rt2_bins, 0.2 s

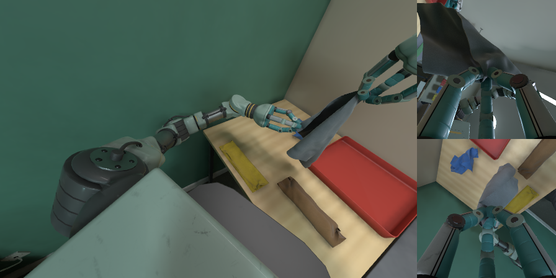R 530 -57 413, 34 12 -93, -90 34 -28, 0, tips 0 -6 148, 7 2 149, -6 6 149. L 550 36 242, 4 -99 11, 91 8 40, 2, tips 0 9 148, 7 -4 149, -8 -5 149. Base. Camera 86 50 590, 49 41 -77, 64 -77 0

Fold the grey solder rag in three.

0 130 130 123 127 131 139 244 128 128 128 128 128 128 128 128 128 134 139 132 150 141 128 249 128 128 128 128 128 128 128 128 128 128 128 128
